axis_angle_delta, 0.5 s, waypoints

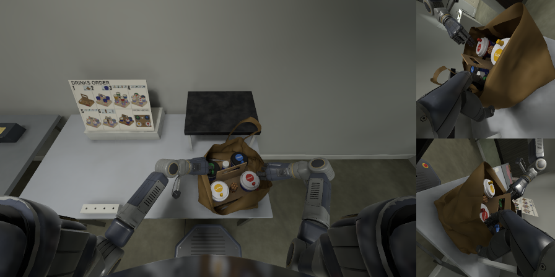R 389 -279 156, 44 7 -90, -15 99 0, 43, tips 15 18 124, 23 75 125, 6 76 125, -10 40 66, -21 39 59. L 416 34 152, 44 0 -90, -1 100 0, 39, tips 15 -20 124, 24 -73 125, 6 -74 125, -10 -40 66, -22 -39 59. Base. Head 0 56. Camera 104 -1 883, 56 0 -83, 0 -100 0

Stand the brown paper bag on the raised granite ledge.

right position: 0.0 0.0 0.0; gripper: 2.6; thumb: 0.0 0.8 0.0; index: 0.0 -1.0 0.0; middle: 0.0 -1.0 0.0; ring: 0.0 0.0 0.0; little: 0.0 0.0 0.0
left position: 0.0 0.0 0.0; gripper: 2.5; thumb: 0.0 -0.6 0.0; index: 0.0 1.0 0.0; middle: 0.0 0.8 0.0; ring: 0.0 0.0 0.0; little: 0.0 0.0 0.0
base: 0.0 0.0 0.0
